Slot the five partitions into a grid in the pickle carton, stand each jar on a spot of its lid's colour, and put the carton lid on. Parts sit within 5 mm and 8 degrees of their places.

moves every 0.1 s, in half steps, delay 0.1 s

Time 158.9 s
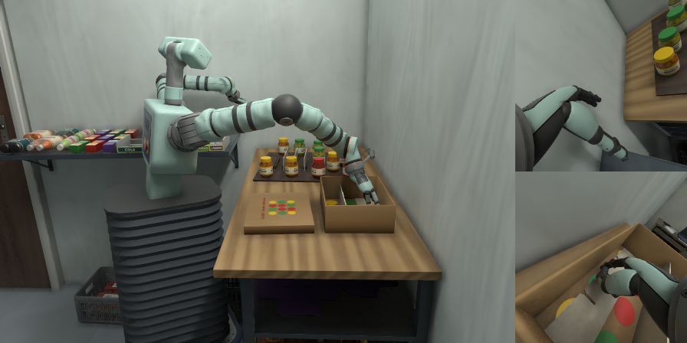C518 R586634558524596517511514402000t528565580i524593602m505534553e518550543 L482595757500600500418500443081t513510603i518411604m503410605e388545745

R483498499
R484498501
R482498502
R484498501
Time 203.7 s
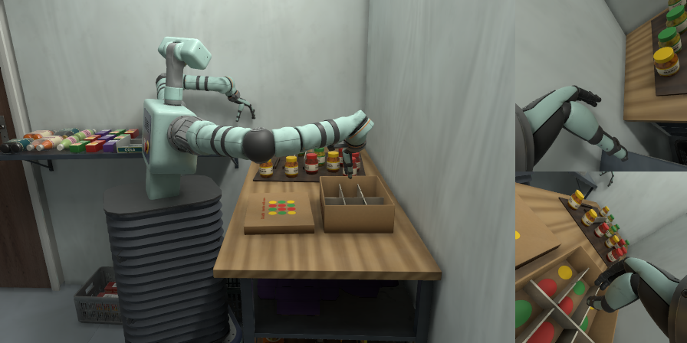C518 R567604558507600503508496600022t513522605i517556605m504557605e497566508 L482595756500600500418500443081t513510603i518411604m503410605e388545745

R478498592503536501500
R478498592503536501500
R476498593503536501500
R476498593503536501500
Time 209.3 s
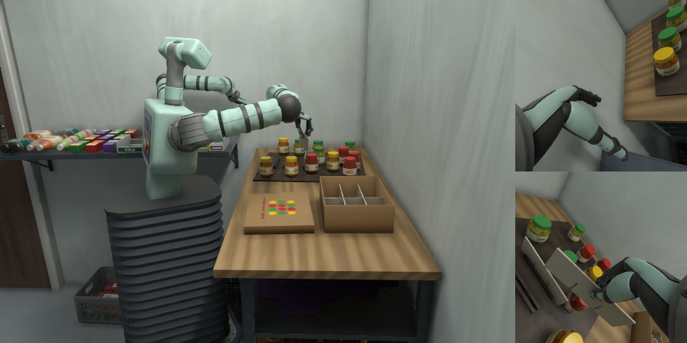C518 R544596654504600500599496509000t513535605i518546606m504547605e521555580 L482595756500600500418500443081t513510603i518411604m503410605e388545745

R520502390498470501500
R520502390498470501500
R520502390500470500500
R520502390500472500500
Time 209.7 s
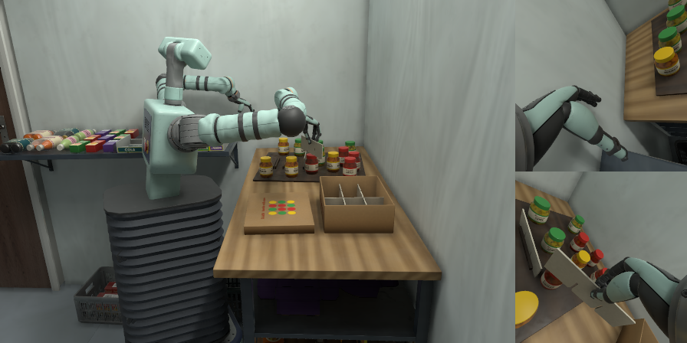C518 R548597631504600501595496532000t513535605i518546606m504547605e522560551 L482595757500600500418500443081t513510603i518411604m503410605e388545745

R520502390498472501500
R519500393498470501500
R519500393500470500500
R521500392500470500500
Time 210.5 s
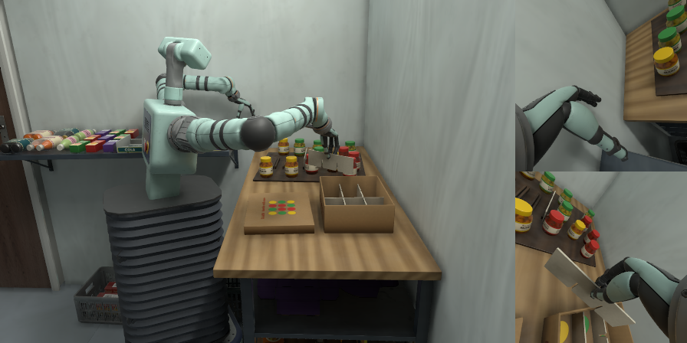C518 R558598583502600502571497570000t513535605i518546606m504547605e497559509 L482595756500600500418500443081t513510603i518411604m503410605e388545745

R519500393500470500500
R518500394500470500500
R518500394497470499500
R519500396497470499500
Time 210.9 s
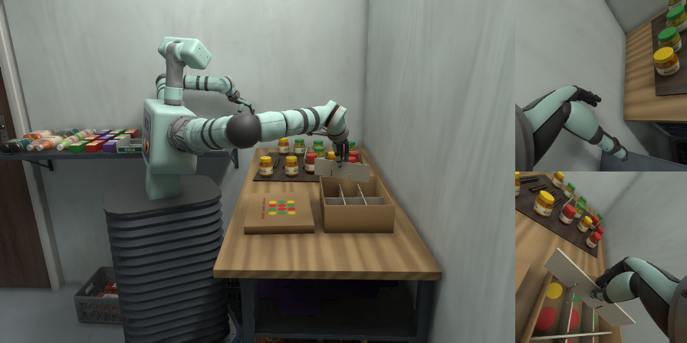C518 R563598559502600503554496584000t513535605i518546606m504547605e488555503 L482595756500600500418500443081t513510603i518411604m503410605e388545745

R517502397500468500500
R517502404500470500500
R513500423497478499500
R508500450497486499500
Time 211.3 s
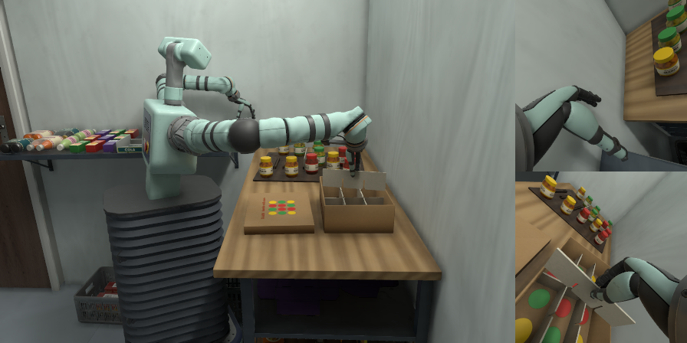C518 R568599537502600504534495594000t513535605i518546606m504547605e489558503 L482595756500600500418500443081t513510603i518411604m503410605e388545745

R502498477498492501500
hold
hold
hold
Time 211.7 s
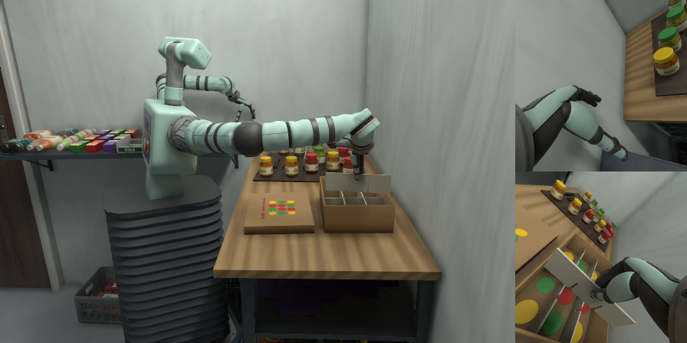C518 R569599532501600504530496595000t513535605i518546606m504547605e492561504 L482595756500600500418500443081t513510603i518411604m503410605e388545745

hold
hold
R495498503
hold
R497496502
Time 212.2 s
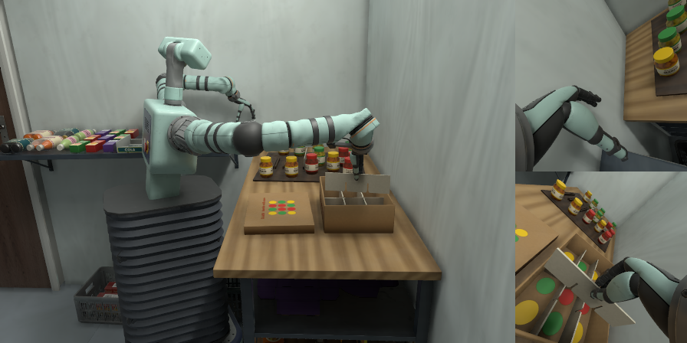C518 R568599533501600504530496595000t513535605i518546606m504547605e492561504 L482595756500600500418500443081t513510603i518411604m503410605e388545745

hold
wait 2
R495512496503502498500
R495524492507504496500
R496524493505498497500
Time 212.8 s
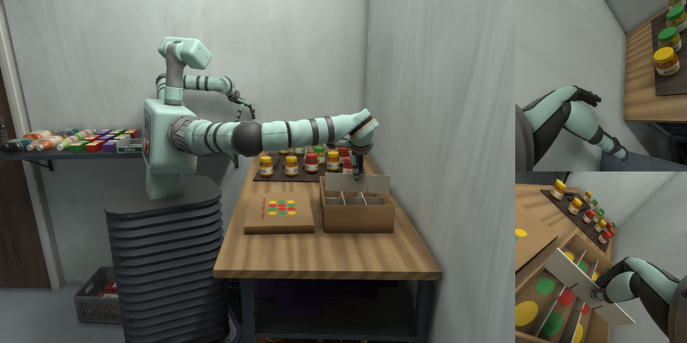C518 R568601533501600505530495595000t513535605i518546606m504547605e491561504 L482595756500600500418500443081t513510603i518411604m503410605e388545745

R496518498503490501500
R498516501500480500500e522536512 Le502500499
R500516500500474500500e526544519
R499516498500478500500e523534518
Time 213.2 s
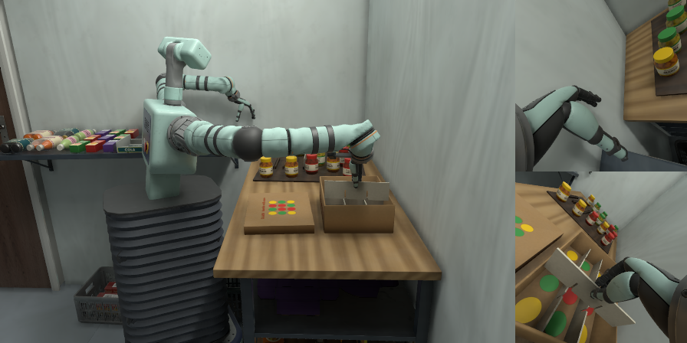C518 R568606532502600507523492597000t513535605i518546606m504547605e492565504 L482595756500600500418500443081t513510603i518411604m503410605e388545745

R497514499500486500500e520524513
R496514500e509520506
R496516500e504522502
R497518499
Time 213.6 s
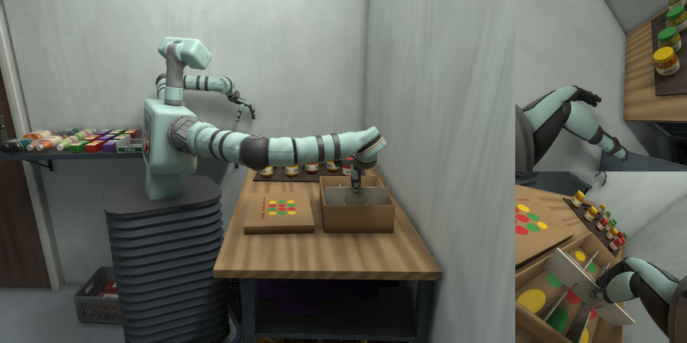C518 R568610532501600508512492599000t513535605i518546606m504547605e496571507 L482595756500600500418500443081t513510603i518411604m503410605e388545745

R498522501
R498528501e505524504
R498532501e506534506
R497532499e504536507
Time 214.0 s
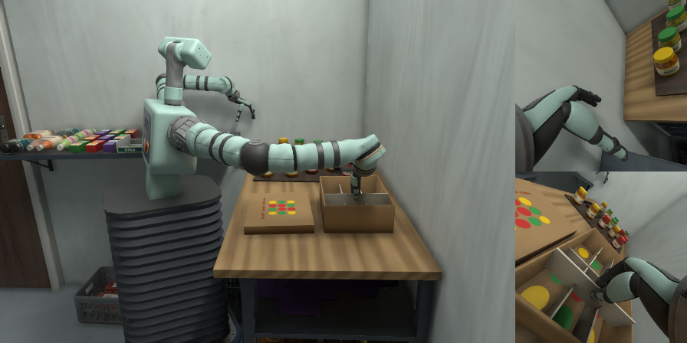C518 R568616532501600508512492599000t513535605i518546606m504547605e496576507 L482595756500600500418500443081t513510603i518411604m503410605e388545745

R497530499e503534508
R497526499e503528508
R496520500e503522505
hold
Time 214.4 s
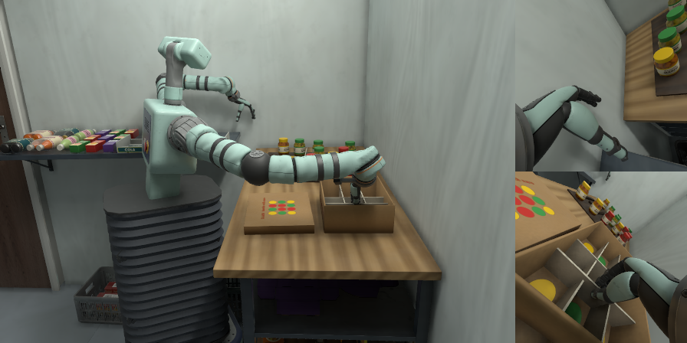C518 R568623532501600508512492599000t513535605i518546606m504547605e496583508 L482595756500600500418500443081t513510603i518411604m503410605e388545745

R498500501
hold
R497498499500498500500
hold
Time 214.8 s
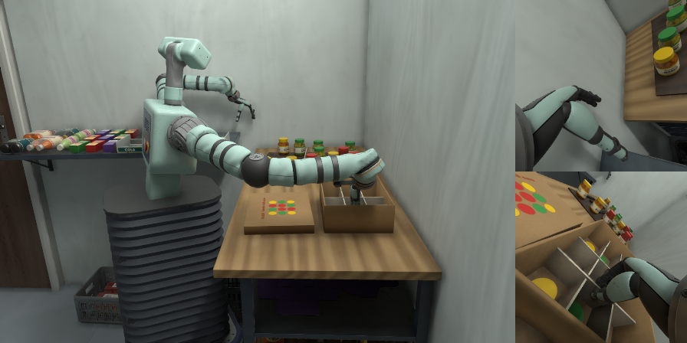C518 R568624532501600508512492599000t513535605i518546606m504547605e496584508 L482595756500600500418500443081t513510603i518411604m503410605e388545745

hold
Rt501505498
R497500499500502500500t500502500i500499500m500499500
Rt500499500i500501500m500501500
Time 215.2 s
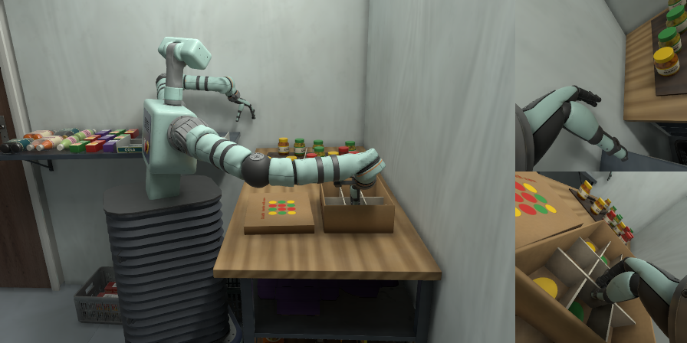C518 R568624532501600508511492599000t513535605i518546606m504547605e496584508 L482595756500600500418500443081t513510603i518411604m503410605e388545745

R497498499500500500500t500499500i500502500m500502500
Rt500498500i500502500m500503500
R498494501t500498500i500503500m500503500
R498472501t500493500i500505500m500506500
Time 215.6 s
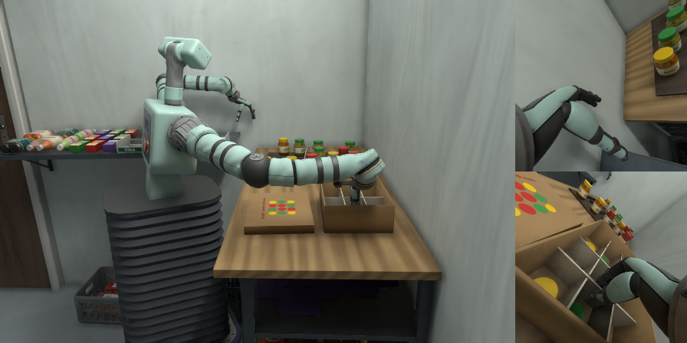C518 R568624532501600508512492599004t513533605i518548606m503549605e496584508 L482595756500600500418500443081t513510603i518411604m503410605e388545745

R497446499t500489499i500509499m500510500
R497428499i500507499m500507500
R497420502m500503500
R497418502m500499500
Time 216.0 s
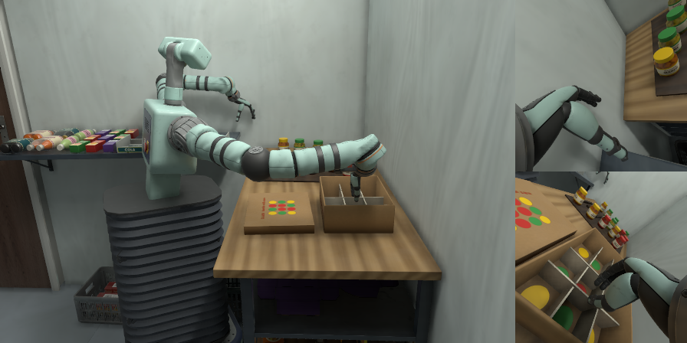C518 R568612532501600508512492599021t512523604i518556605m503558605e496579508 L482595756500600500418500443081t513510603i518411604m503410605e388545745

R497420499t500499500
R497432499
R497448499
R497470499
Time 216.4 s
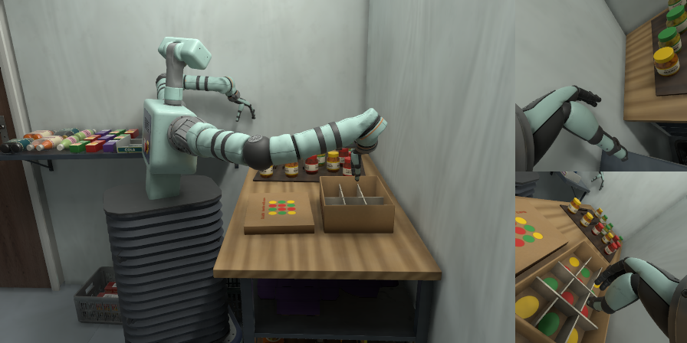C518 R568597532501600508512492599023t512522604i518557605m503557605e497572508 L482595756500600500418500443081t513510603i518411604m503410605e388545745

hold
hold
hold
L515492502500496500500
R497496499 L538486507500494500500
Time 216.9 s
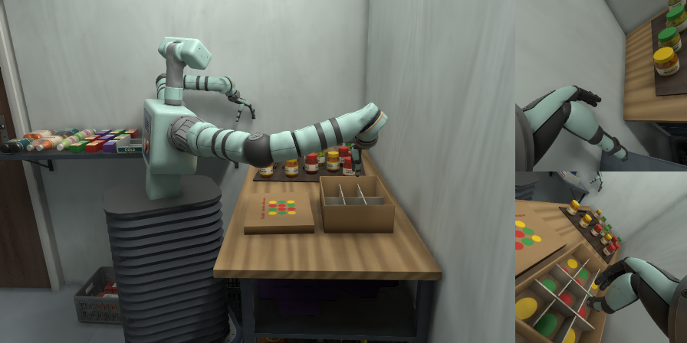C518 R568595532501600508512492599023t512521604i518557605m503557605e498570509 L482594756500600500418500442081t513510603i518411604m503410605e388545745

L556480509500492500500
L563478510500490500500
L552480507502490499500
L537486505501492497500
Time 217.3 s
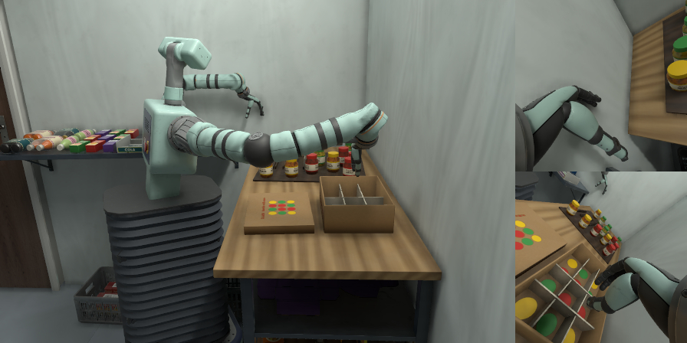C518 R568595532501600508512492599023t512521604i518557605m503557605e498570509 L495591759499600500422499437081t513510603i518411604m503410605e400547748

L515490502
hold
hold
hold
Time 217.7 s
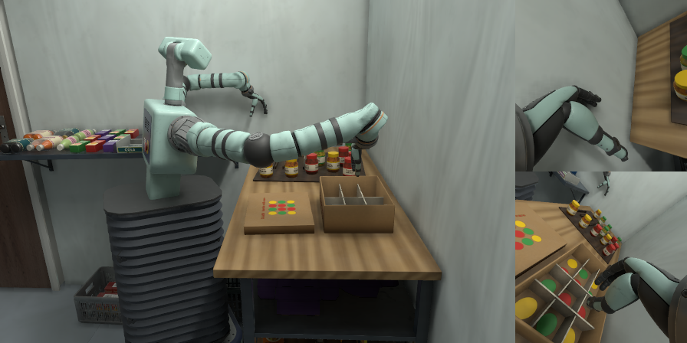C518 R568595532501600508512492599023t512521604i518557605m503557605e498570508 L498589759500600500424500435081t513510603i518411604m503410605e405548748

R498498501
hold
L498498501
L498498501
L498498501
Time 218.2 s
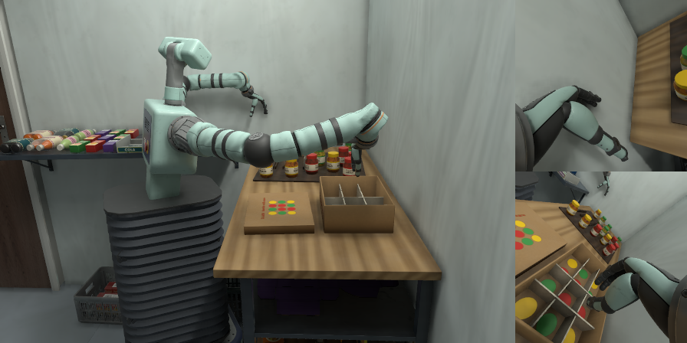C518 R568595532501600508512492599023t512521604i518557605m503557605e498570509 L499590759500600500424500435081t513510603i518411604m503410605e405548748

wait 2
R497498502
R499502510499504506500
R501510523497508514500
R502520541494512520500
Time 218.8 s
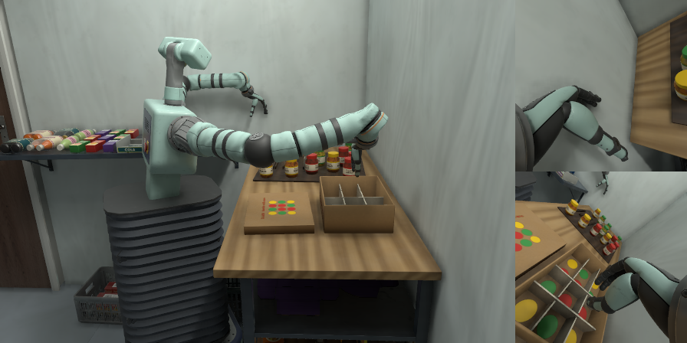C518 R568596533498600507514493599023t512521604i518557605m503557605e498570509 L499590759500600500424500435081t513510603i518411604m503411605e405548748

R504528559492518529500
R505532578489522535500e539522542
R503534598484526539500e542526551
R503534617477532538500e546522561
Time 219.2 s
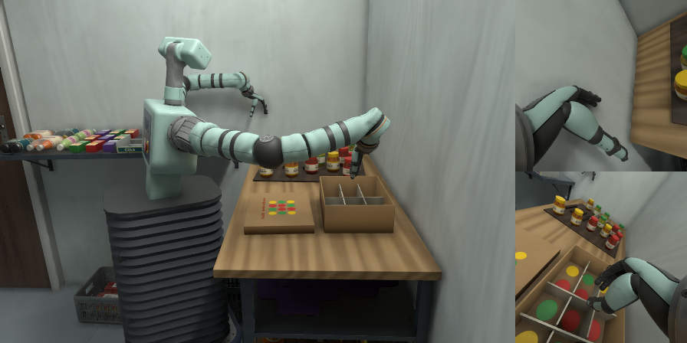C518 R569603548474597501528506596023t512521604i518557605m503557605e504573515 L499590759500600500424500435081t513510603i518411604m503411605e405548748

R501528635470536538500e551516577
R494522651465540534500e551510588
R488514664460544526500e548502598
R483506670456546514500e544492607
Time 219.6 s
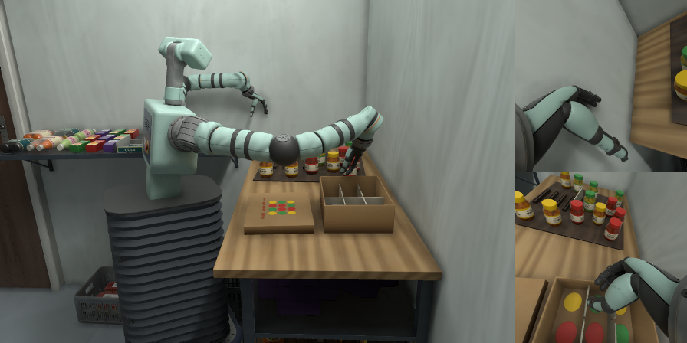C518 R568609579447585490548539579023t512521604i518557605m503557605e515577531 L499590759500600500424500435081t513510603i518411604m504411605e405548748

R475498673456548502500e537484614
R468490670458552489500e528476618
R464484663462554477500e517470620
R460478653470552464500e507466614
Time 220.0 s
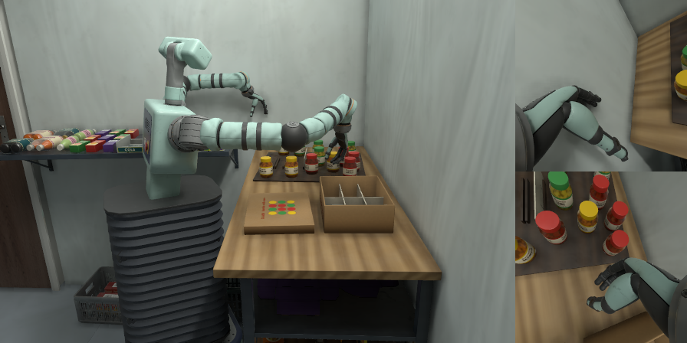C518 R562609617443581483571558539023t512522604i518557605m503557605e523573556 L499590759500600500424500435081t513510603i518411604m504411605e405548748

R458474643479550456500e496462609 Lm499499500
R457470629488546451500e488462605
R456468613497540450500 Lm499498500
R458470598505532452500
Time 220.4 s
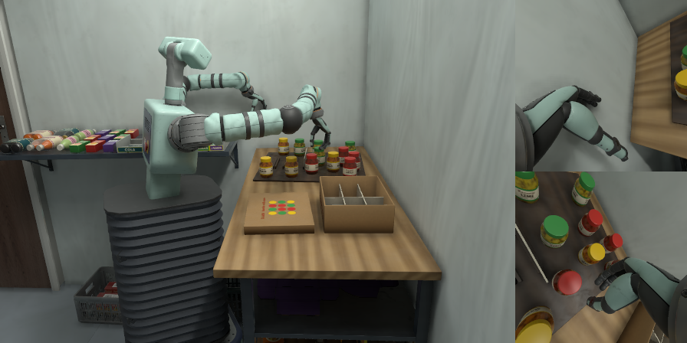C518 R554604648467594487594533501023t512522604i518557605m503557605e522564580 L498590760500600500424500435081t513510603i518411604m504411606e405548748

R463470580510526456500 Lm498498499
R469472563510520463500
R474478545509514470500
R481484529509508480500
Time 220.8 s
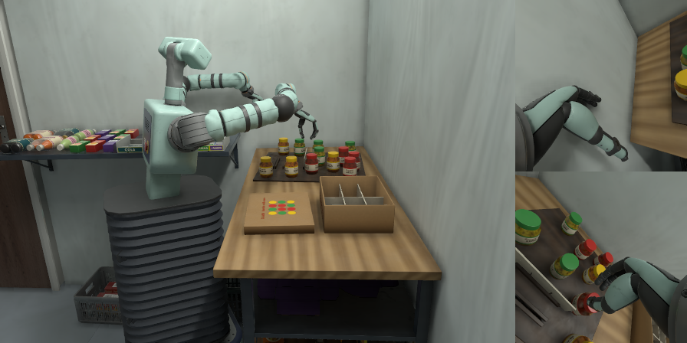C518 R547598665497600496599503484023t512522604i518557605m503557605e517557595 L498590759500600500424500435081t513510603i518411604m504411605e405548748

R490490514505504490500
hold
hold
R498498497 Lm498497499
hold
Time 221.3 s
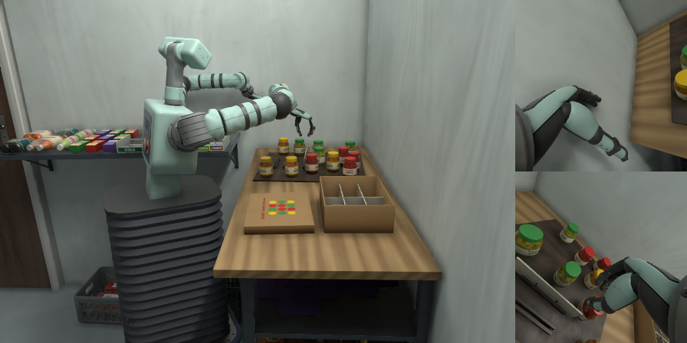C518 R546597669504600499598496482023t512522604i518557605m503557605e515555598 L499590759500600500424500435081t513510603i518411604m504411605e405548748

hold
R497496495
hold
hold
R499522498 Lm498497500
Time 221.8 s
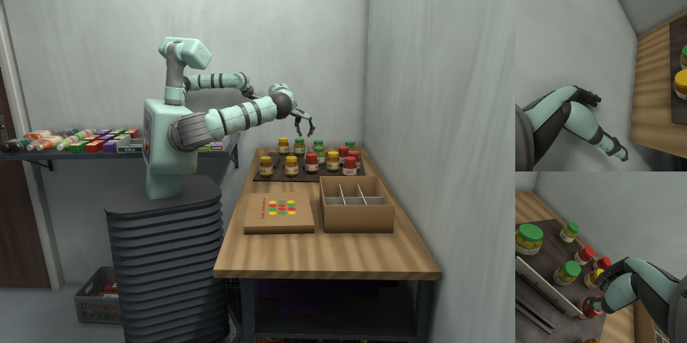C518 R546597668504600499598496482023t512522604i518557605m503557605e515555598 L498590759500600500424500435081t513510603i518411604m504411605e405548748

R501546497
R500562496 Lm498497500
R498570497503500501500
R499560498 Lm498497499
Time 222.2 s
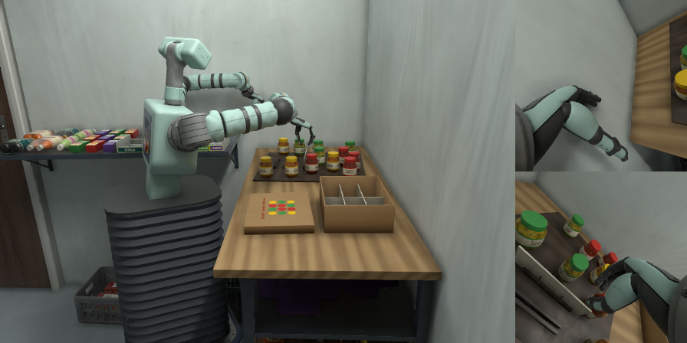C518 R546609668503600499598496482023t512522604i518557605m503557605e516560598 L498590759500600500424500435081t513510603i518411604m503410606e405548748

R499542498
R496520498
hold
R499496498
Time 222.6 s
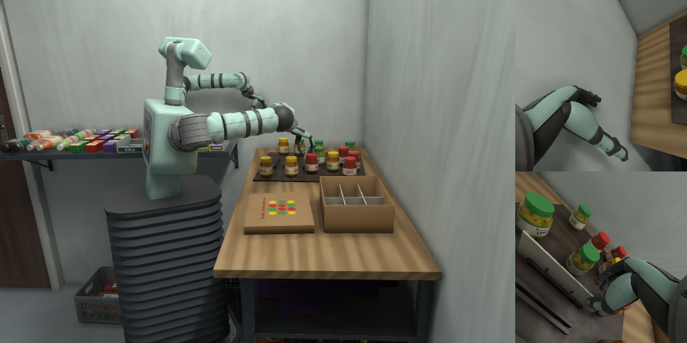C518 R546617668503600500598497482023t512522604i518557605m503557605e517566598 L499590759500600500424500435081t513510603i518411604m503410606e405548748

hold
R499498498t500503500i500498500m500497500
R499510498t500505500i500496500m500495500
R499522498497500499500m500495500
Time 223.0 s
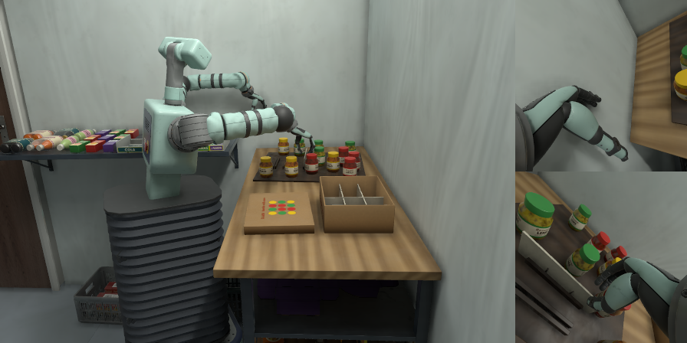C518 R546617668503600500598497482021t512523604i518556605m503555605e517566598 L498590759500600500424500436081t513510603i518411604m503410606e405548748

R498524497t500504500i500496500m500495500
R498520497t500504500i500496500m500495500
Rt500504500i500496500m500495500
R499500498t500504500i500496500m500495500
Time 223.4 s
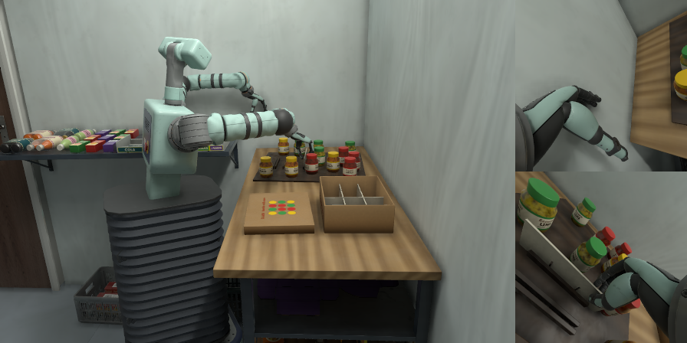C518 R546623668503600499598496482010t513528604i518551605m503549605e516569599 L499590759500600500424500436081t513510603i518411604m503410606e405548748

Rt500504500i500496500m500495500
Rt500504500i500496500m500495500
Rt500504500i500496500 Lm499497498
Rt500499500i500495500m500500499
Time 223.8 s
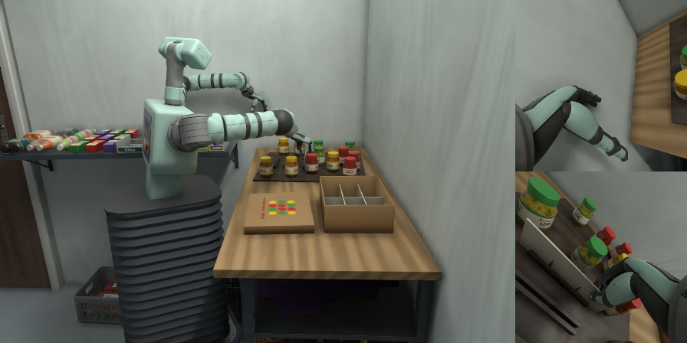C518 R546623668503600499598496482002t513531605i518547605m503544606e516570599 L498590759500600500424500436081t513510603i518411604m503410605e405548748

Rt500502499i500497500m500498499
R499492498t501506498i499498499m500496498
R499470498t501511497i499497498
R498444497t501512496m500496498
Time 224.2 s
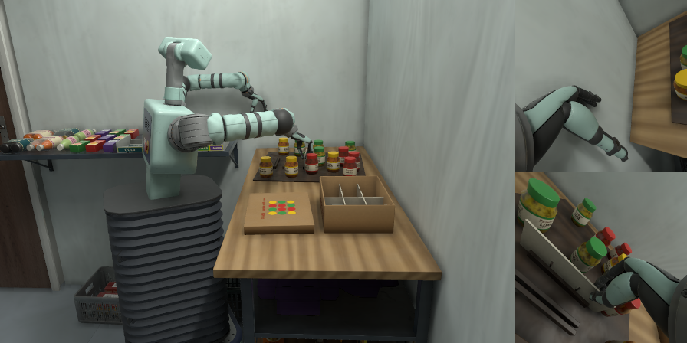C518 R546622668503600499598496482000t513531605i518544605m503544606e516570599 L498590759500600500424500435081t513510603i518411604m504411605e405548748

R498426497i500496498 Lm498496500
R498416497t501509497m501495498
R500410496i500494497
R503412486500498500500t500508497
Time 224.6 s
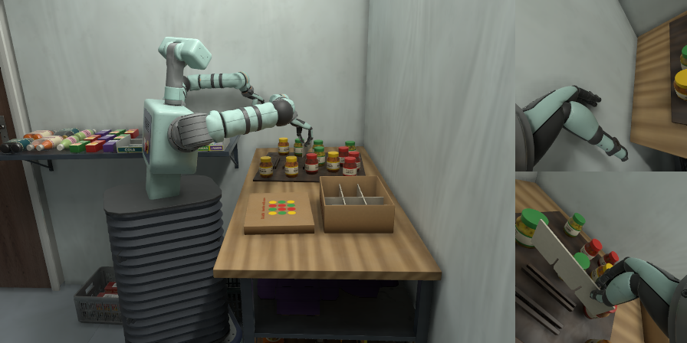C518 R546605668504600499598496482000t513533604i518545605m503543606e516561598 L498590759500600500424500435081t513510603i518411604m503410605e405548748

R513436456500486500500
R524462426500474500500
R529484408500468500500
R531498404500464500500
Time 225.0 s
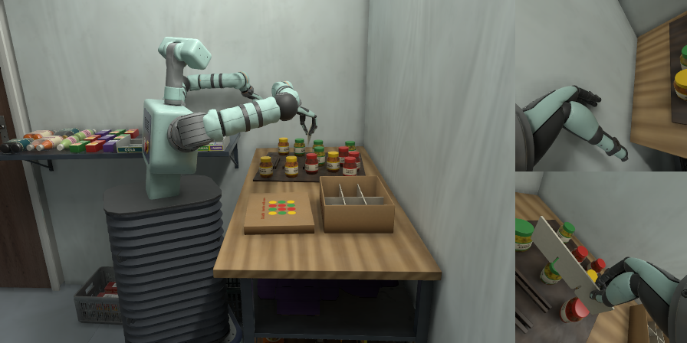C518 R550593657504600500600496495000t513533604i518545604m504543606e520554586 L498590759500600500424500436081t513510603i518411604m503410605e405548748

R531502404501464502500
R530500405498464501500
R530500405498464501500
R530502405500464500500
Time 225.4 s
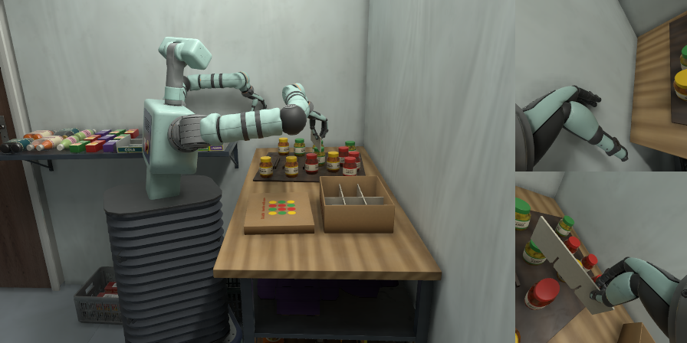C518 R557594636504600501597496523000t513533604i518545604m504543606e523560559 L499590759500600500424500435081t513510603i518411604m503410605e405548748

R530502405500464500500e476532404
R530500405498464501500 Lm499497499
R531500407498464501500
R531502407500464500500
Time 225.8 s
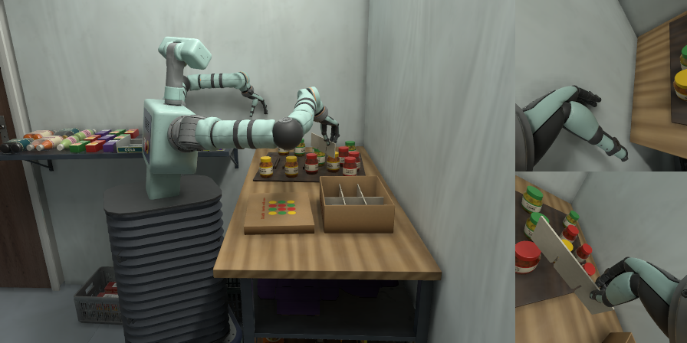C518 R564595615503600502587496549000t513533604i518545604m504543606e518566537 L499590759500600500424500435081t513510603i518411604m503410605e405548748

R530502405500464500500
R530500405500464500500t499510497i499496499m500496498
R531500407500464500500
R531502407499464498500
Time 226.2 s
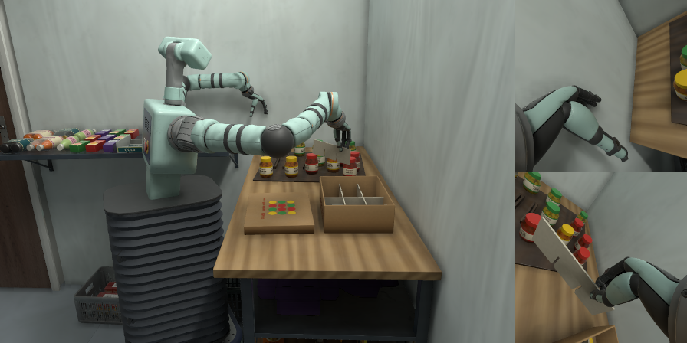C518 R572596594502600503570496571000t513533604i518545605m504543606e510568522 L498590759500600500424500435081t513510603i518411604m503410605e405548748

R529502408497462499500
R529500408498462501500t499509497i500494498
R529502408500464500500
R528502413499466498500
